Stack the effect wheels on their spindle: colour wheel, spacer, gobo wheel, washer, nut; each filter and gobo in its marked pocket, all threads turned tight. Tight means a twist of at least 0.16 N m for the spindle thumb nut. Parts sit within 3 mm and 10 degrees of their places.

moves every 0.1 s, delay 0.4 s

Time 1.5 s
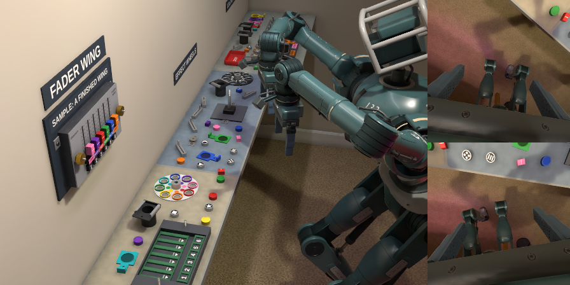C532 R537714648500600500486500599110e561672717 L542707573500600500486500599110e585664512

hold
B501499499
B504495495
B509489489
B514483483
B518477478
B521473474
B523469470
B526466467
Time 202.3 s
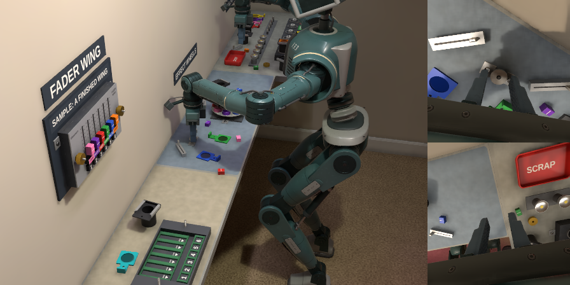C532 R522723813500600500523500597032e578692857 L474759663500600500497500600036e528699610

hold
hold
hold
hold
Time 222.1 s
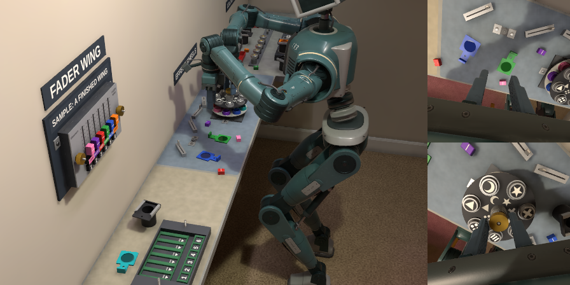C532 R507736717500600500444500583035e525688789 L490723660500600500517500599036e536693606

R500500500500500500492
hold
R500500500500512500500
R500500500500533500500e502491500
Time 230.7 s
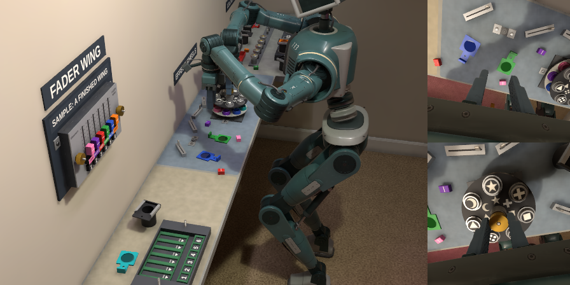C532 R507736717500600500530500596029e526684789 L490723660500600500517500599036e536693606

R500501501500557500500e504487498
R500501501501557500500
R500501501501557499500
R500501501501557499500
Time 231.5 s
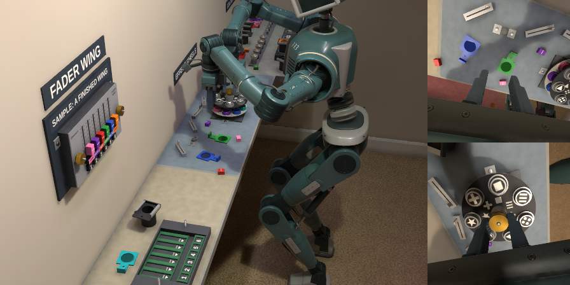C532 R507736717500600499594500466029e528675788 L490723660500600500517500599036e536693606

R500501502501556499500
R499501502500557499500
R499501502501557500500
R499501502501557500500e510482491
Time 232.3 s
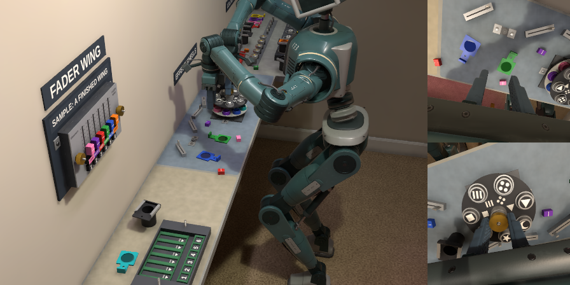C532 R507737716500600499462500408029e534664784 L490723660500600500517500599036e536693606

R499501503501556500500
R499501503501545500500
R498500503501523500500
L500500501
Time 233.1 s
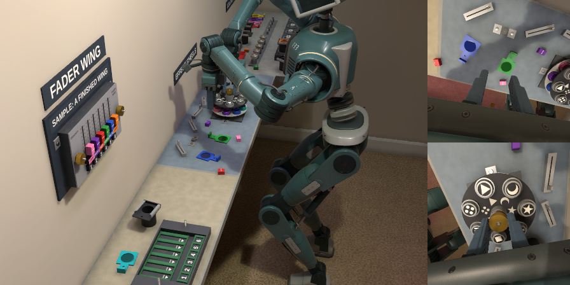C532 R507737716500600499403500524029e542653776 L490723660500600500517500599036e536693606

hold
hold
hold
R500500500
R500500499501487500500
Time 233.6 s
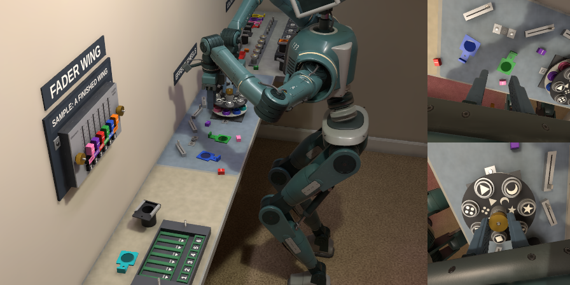C532 R507737716500600499403501525029e542653776 L490723660500600500517500599036e536693606

R500500499500465500500
R500500500500449500500
R501501500500443500500
R501501500500442500500
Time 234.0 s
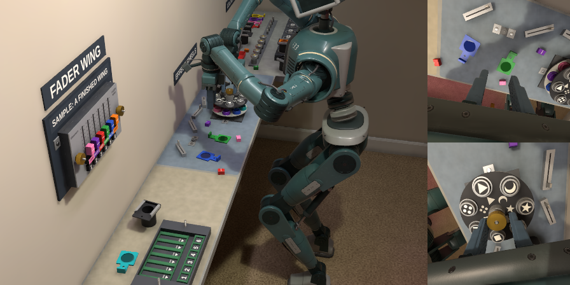C532 R507737717500600500403500523035e542653776 L490723660500600500517500599036e536693606

R500500500500443500500
R500500500500443500500
R500500499500443500500
R500500499499443500500
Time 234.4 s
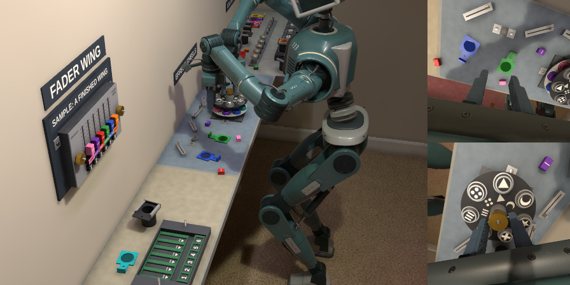C532 R507737717500600500416500445035e537659782 L490723660500600500517500599036e536693606

R500500499499442500500
R501500500500442500500
R501500500500443500500
R500500500500442500500e495512504
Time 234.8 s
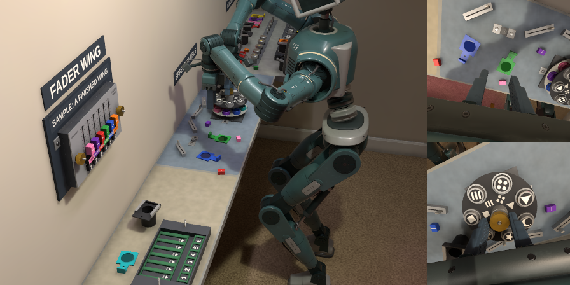C532 R507737717500600500483500401035e533666785 L490723660500600500517500599036e536693606

R500500500500442500500
R500500499500443500500
R500500499499443500500
R500500500499442500500
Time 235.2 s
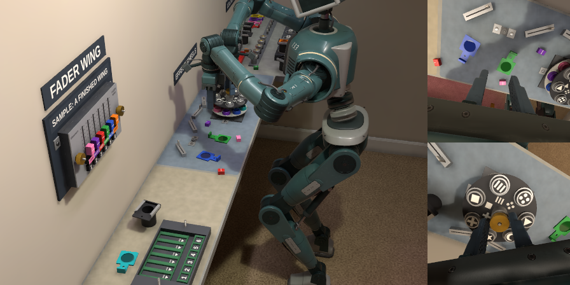C532 R507737717500600500561500421035e530672787 L490723660500600500517500599036e536693606

R501500500500443500500
R501500500500442500500
R500500500500443500500e498507501
R499500500500443500500
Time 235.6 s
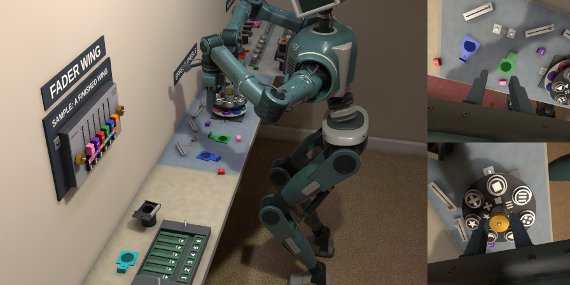C532 R507737717500600500600500491035e528678789 L490723660500600500517500599036e536693606

R500500500500442501500
R500501499500442500500
R500500500500443500500
R500500500500443500500
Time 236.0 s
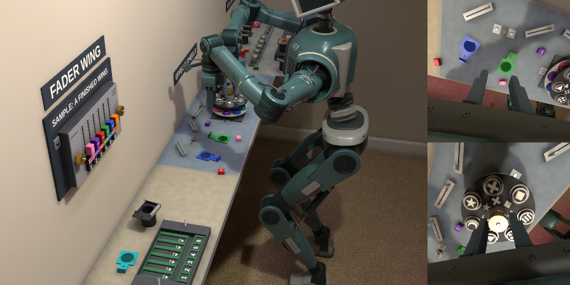C532 R507737717500600500581500558035e527681789 L490723660500600500517500599036e536693606

R501500500500443500500
R500500500500442500500
R500500500500442500500
R500500500500455500500
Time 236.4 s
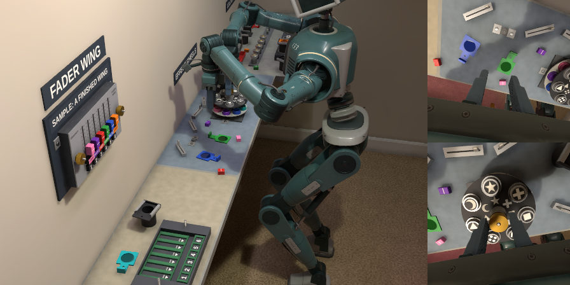C532 R507737717500600500512500599035e526685789 L490723660500600500517500599036e536693606

R500500500500476500500
R500500499
hold
hold
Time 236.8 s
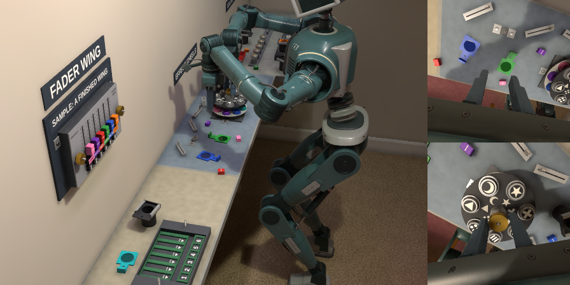C532 R507737717500600500432500574035e525689789 L490723660500600500517500599036e536693606

hold
R500500500500500500492
hold
R500500500500500500492
hold
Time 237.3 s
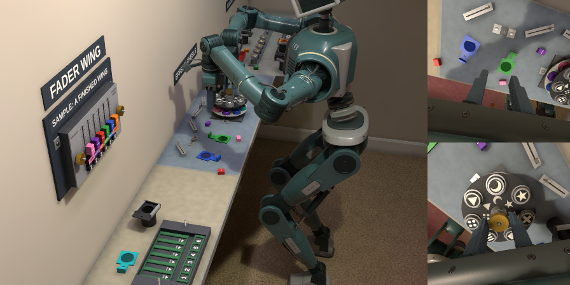C532 R507737717500600500428500569035e525689789 L490723660500600500517500599036e536693606

hold
R500500500500500500492
R500500500500513500500
R500500500500534500500
R500500500500551500500e502491501
R500500500500557500500
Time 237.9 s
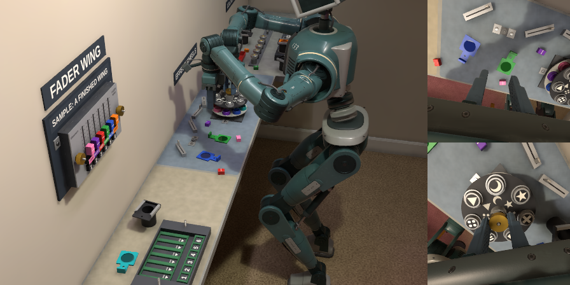C532 R507737717500600500428500569029e525689789 L490723660500600500517500599036e536693606

R500500500500557500500
R500500500500557500500
R500500500500558500500
R500500501500558500500
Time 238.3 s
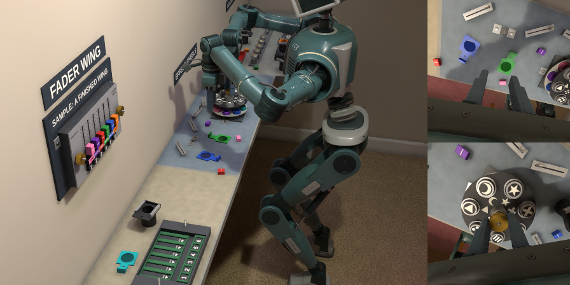C532 R507737717500600500461500592029e525687789 L490723660500600500517500599036e536693606

R500500501500557499500e503489500
R500500501500557499500
R500500501500558500500
R500500501501558500500
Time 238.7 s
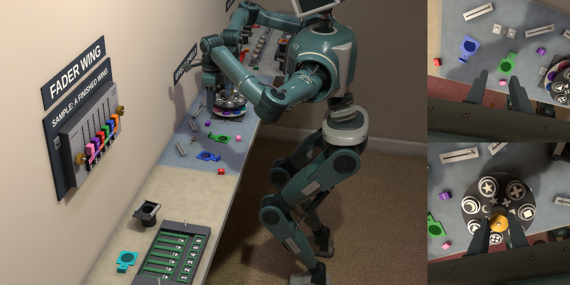C532 R507737717500600500551500586029e526683789 L490723660500600500517500599036e536693606

R500500501501558500500
R500500501501558500500
R500500501500557500500
R500500501500557500500e506485497
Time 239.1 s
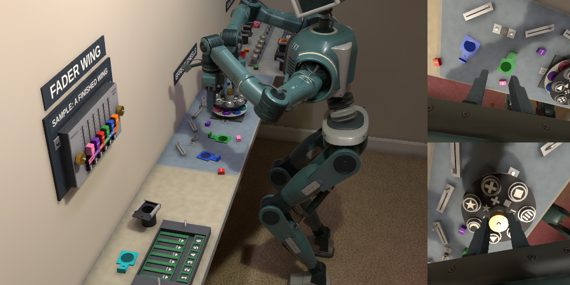C532 R507737717500600499598500522029e527679789 L490723660500600500517500599036e536693606

R500500501501558499500
R500500501501558499500
R500500501500557500500
R500501502500557500500
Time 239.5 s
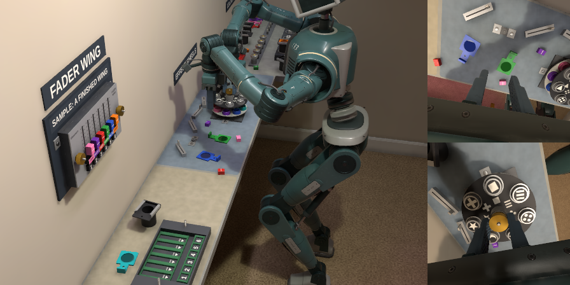C532 R507737717499600499583500444029e529674788 L490723660500600500517500599036e536693606

R499501502500558500500
R499500502501557499500
R499500502501558499500
R499500502501558500500e511482490
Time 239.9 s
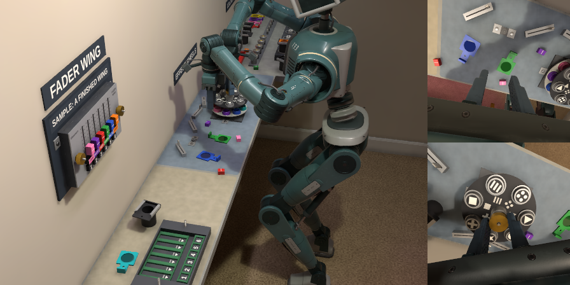C532 R507737716500600500525500403029e531669787 L490723660500600500517500599036e536693606

R499500502501558500500
R499500502501557500500
R499500503501557500500
R499500503501558500500
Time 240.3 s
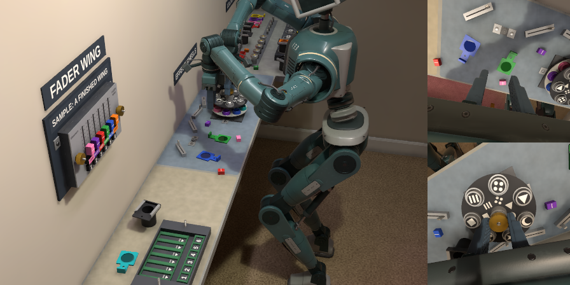C532 R507737716500600499437500422029e535662783 L490723660500600500517500599036e536693606

R499500503502546500500
R499500502501523500500
hold
R498500502
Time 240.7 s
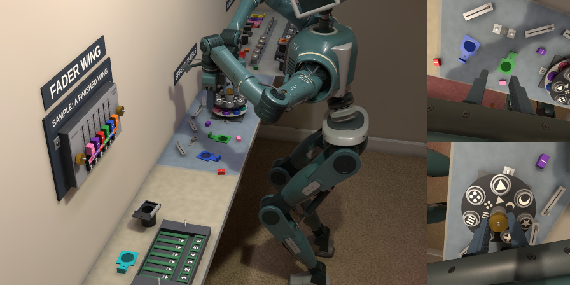C532 R507737716500600499402500482029e539657780 L490723660500600500517500599036e536693606

hold
R498500502501500500510
R498500502501500500507
hold
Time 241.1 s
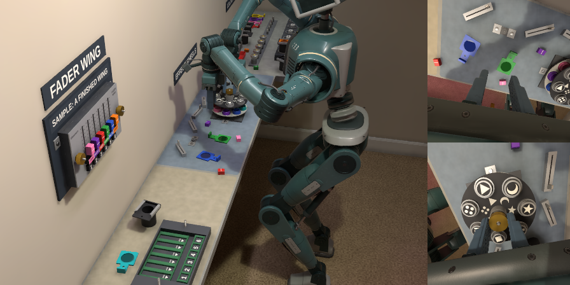C532 R507737716500600499403500524028e541654777 L490723660500600500517500599036e536693606

hold
R501500499500488500500
R501500499500468500500
R500500500500453500500
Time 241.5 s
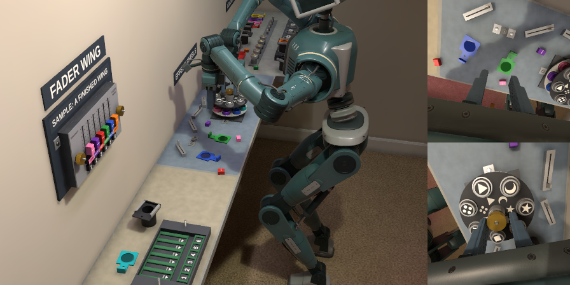C532 R507737717500600500403500524035e541654777 L490723660500600500517500599036e536693606

R500501500500447500500
R500500500500447500500
R501500500500447500500
R500500499500447500500
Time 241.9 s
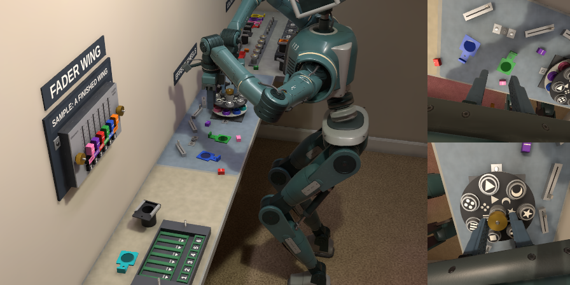C532 R507737717500600500401500486035e539657779 L490723660500600500517500599036e536693606

R500500499500446500500
R500500500500447500500
R501500500500447500500
R501500500499447500500
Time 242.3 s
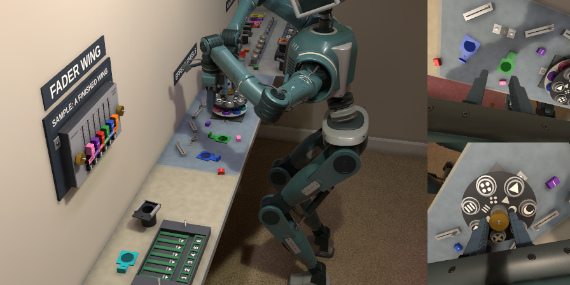C532 R507737717500600500431500427035e536661783 L490723660500600500517500599036e536693606

R500500499499447500500
R500501500500447500500
R500501500500447500500e495510502
R500500500500447500500
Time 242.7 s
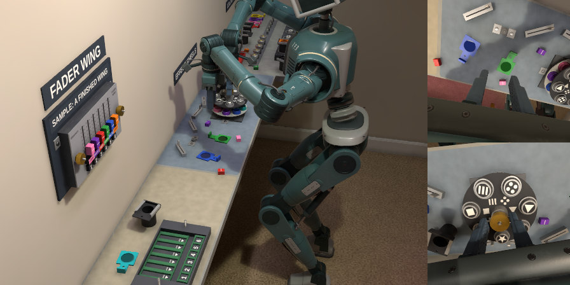C532 R507737717500600500510500400035e531669786 L490723660500600500517500599036e536693606

R500500500500446500500
R500500499500447500500
R500500499500447500500
R500500500500447500500
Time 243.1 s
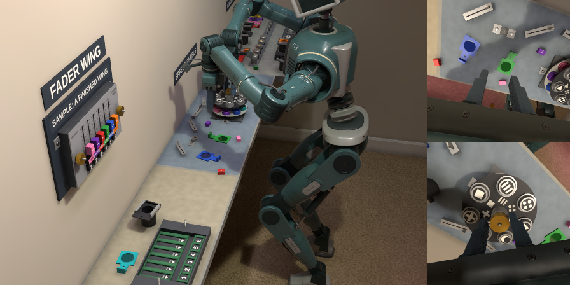C532 R507737717500600500569500428035e529673788 L490723660500600500517500599036e536693606

R500500500500446500500
R500500500499447500500
R501500500499447500500
R500500500500458500500
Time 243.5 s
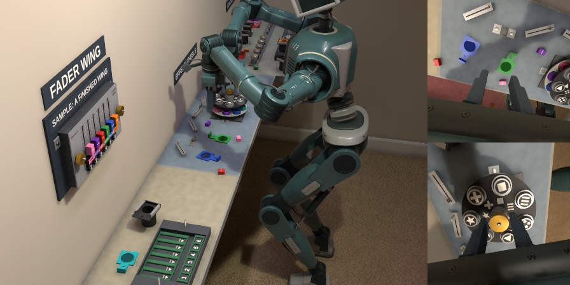C532 R507737717500600500600500495035e528678789 L490723660500600500517500599036e536693606

R500500500500478500500
hold
hold
hold
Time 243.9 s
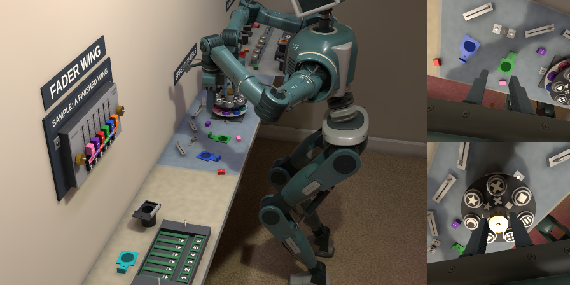C532 R507737717500600499576500565035e526682789 L490723660500600500517500599036e536693606

R500500500500501500492
hold
R500500500500500500492
hold
hold
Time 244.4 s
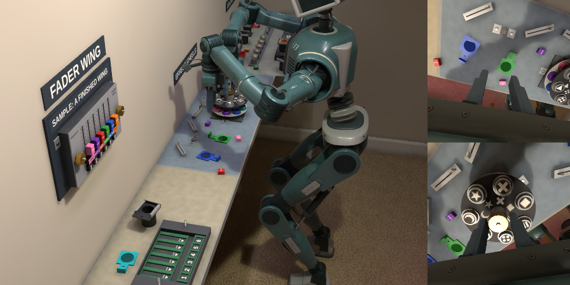C532 R507737717500600500569500573035e526683789 L490723660500600500517500599036e536693606

R500500500501500500492
R500500500501511500500
R500500500500531500500e503490499
R500500501500546500500
R500500501501552500500
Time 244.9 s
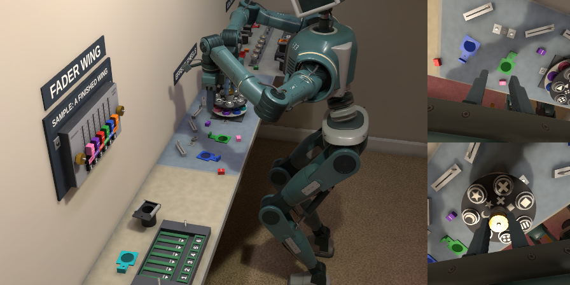C532 R507737717500600499569500573028e526683789 L490723660500600500517500599036e536693606

R500500501501553500500
R500500501500553500500
R500500501500552500500
R500500501500552499500
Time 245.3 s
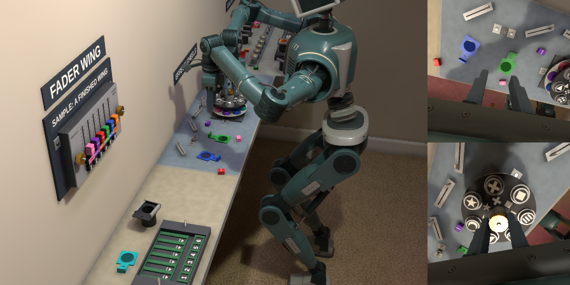C532 R507737717500600500594500534028e527679789 L490723660500600500517500599036e536693606

R500500501501552499500
R500500501501553499500
R500500501500553500500
R499500501500553500500
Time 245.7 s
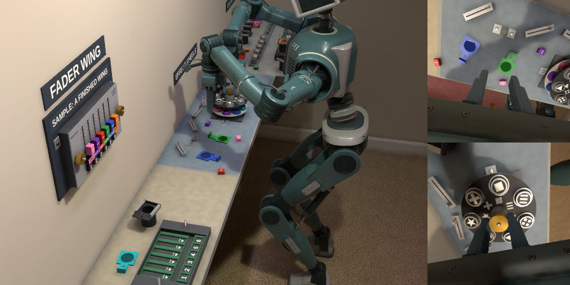C532 R507737717500600499592500460028e528675788 L490723660500600500517500599036e536693606

R499500501500553500500e507485495
R499500502501553499500
R499500502501546499500
R499500502500535500500
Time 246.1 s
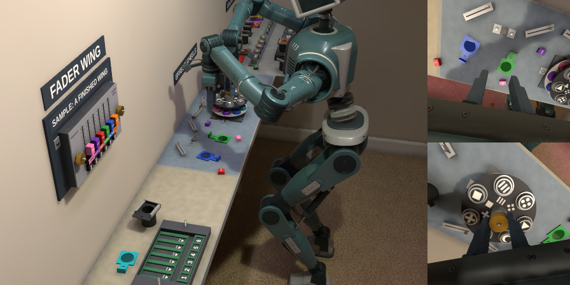C532 R507737717500600500548500412028e530672787 L490723660500600500517500599036e536693606

R499500502501527501500
R499500502501524500500
R499500502500523500500
R499500502501523500500
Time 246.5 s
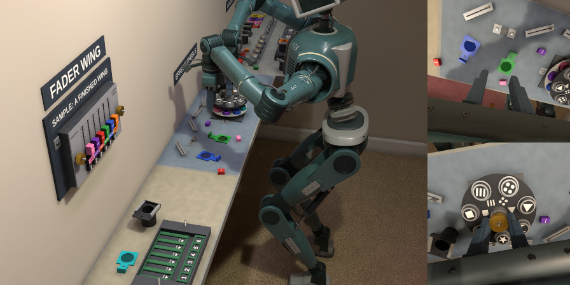C532 R507737716500600500479500402028e532667785 L490723660500600500517500599036e536693606

R499500502501523500500
R499500502501523500500
R499500502501519500500
hold
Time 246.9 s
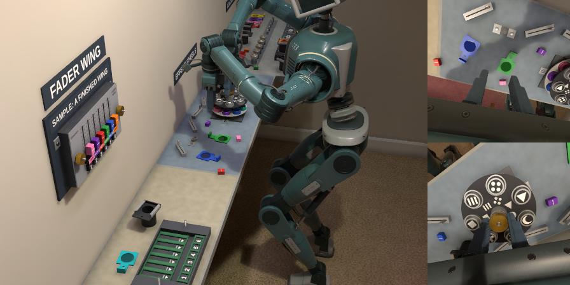C532 R507737716500600499445500416028e534664784 L490723660500600500517500599036e536693606

hold
hold
R499500502500501500514
hold
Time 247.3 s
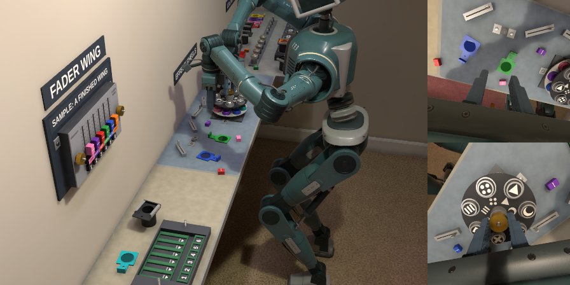C532 R507737716500600500422500438028e535662783 L490723660500600500517500599036e536693606

R500499501
hold
R500495499
R500487500
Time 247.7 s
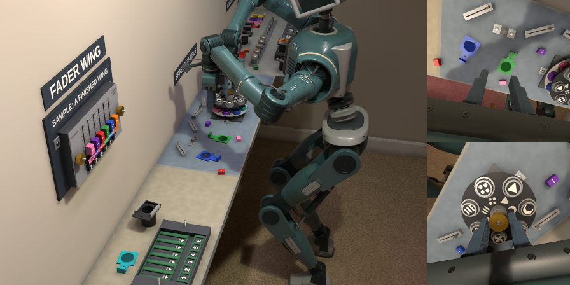C532 R507737717500600500421500439036e535662783 L490723660500600500517500599036e536693606

R501475501
R504463504
R514463511
R527473523
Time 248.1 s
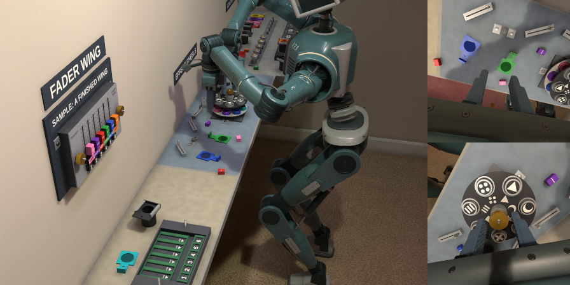C532 R507736717500600500421500439042e535661783 L490723660500600500517500599036e536693606

R536484531
R540489535
R540491534
R539492533
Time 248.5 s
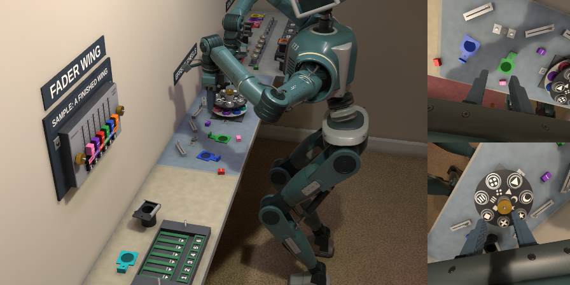C532 R513721721500600500421500439042e541654790 L490723660500600500517500599036e536693606

R532493527
R523495519
R513498511
R506499505
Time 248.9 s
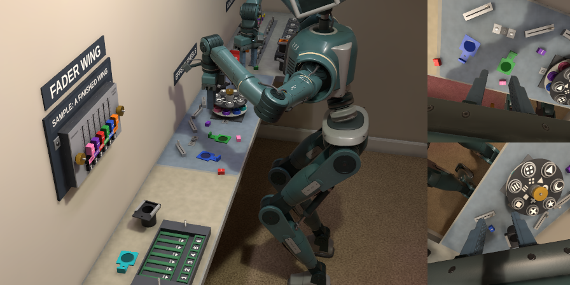C532 R527717734499600499421499439042e549649802 L490723660500600500517500599036e536693606

hold
hold
hold
hold
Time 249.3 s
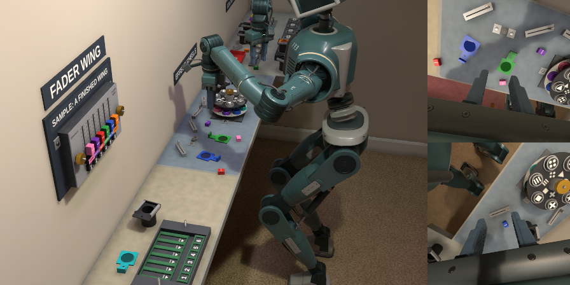C532 R536716741500600500421499439042e556647812 L490723660500600500517500599036e536693606

hold
R500501499
hold
hold
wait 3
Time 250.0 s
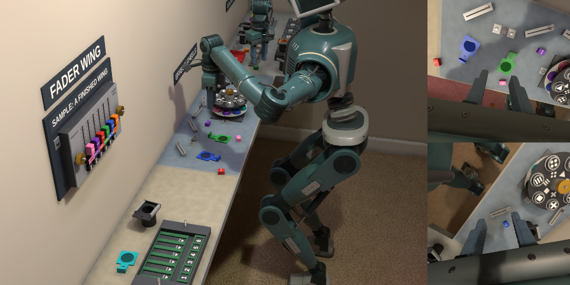C532 R536716741500600500421500438042e556647812 L490723660500600500517500599036e536693606

hold
hold
hold
hold
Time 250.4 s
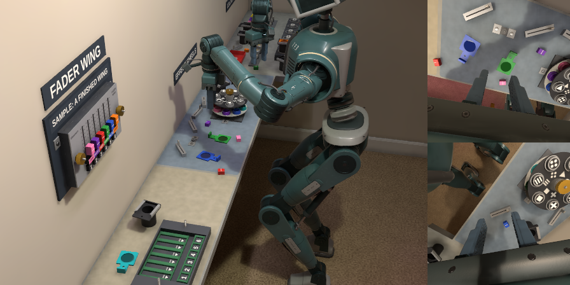C532 R536716741500600500421500438042e556647812 L490723660500600500517500599036e536693606

hold
hold
hold
hold
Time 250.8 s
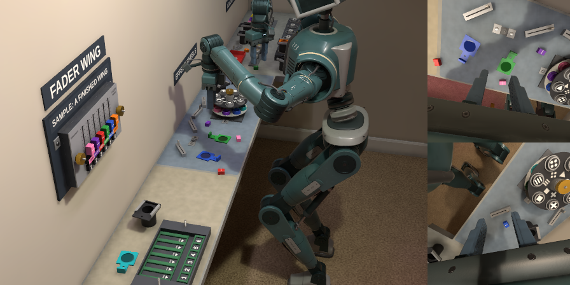C532 R536716741500600500421500438042e556647812 L490723660500600500517500599036e536693606

done
